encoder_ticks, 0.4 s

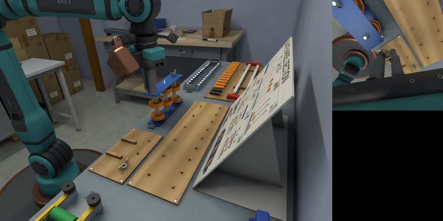R joints -11 -9 104 0 84 125, 559 93 149, 1 -1 -100, 91 -42 1, 14. Camera 869 -404 397, -41 77 -49, 90 43 -6
1926,1947,3232,2043,3009,3474,14

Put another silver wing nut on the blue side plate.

1799,1966,3199,2047,3024,3600,7
